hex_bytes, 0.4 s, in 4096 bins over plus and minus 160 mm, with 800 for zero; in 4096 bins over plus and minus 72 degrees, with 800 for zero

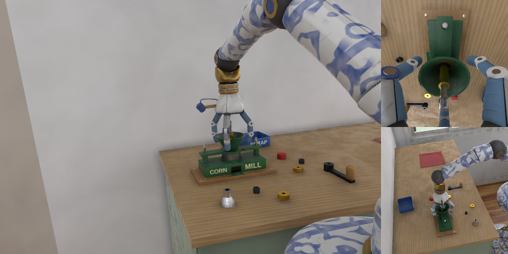R 106 264 873, 0 100 -1, 29 1 96, 99, tips 0 -57 147, 50 29 147, -50 28 147. Base. Camera 369, -2 23 97, 100 8 0

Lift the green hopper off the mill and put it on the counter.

8007FD87C80080080054680083B8017E27F280081D7F1800800800800
